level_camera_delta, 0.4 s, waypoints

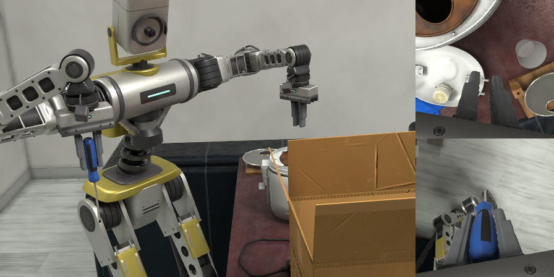R -279 454 1188, 0 100 0, -92 0 -39, 24. L 243 585 1759, 0 100 1, -71 0 71, 14. Base. Camera 817, -2 33 94, 100 7 0

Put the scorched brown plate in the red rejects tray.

R501500501500500500476 L500500501500501501500 B492501406
